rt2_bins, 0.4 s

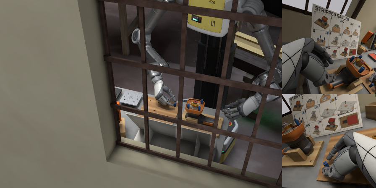R 493 28 30, -13 81 -57, 99 16 0, 11, tips 15 31 134, 16 70 136, 7 47 80, -11 43 71. L 494 344 147, 7 -82 -57, -100 -8 0, 27, tips 15 -29 134, 24 -72 136, 6 -72 135, -11 -73 131. Base. Camera 1701 728 1358, -59 -45 -67, -58 81 -4

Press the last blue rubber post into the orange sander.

0 127 132 126 127 128 129 229 128 128 128 128 128 128 128 128 128 128 128 128 128 128 128 128 128 128 189 128 128 128 128 128 128 128 128 128 128 128 128 128 128 128
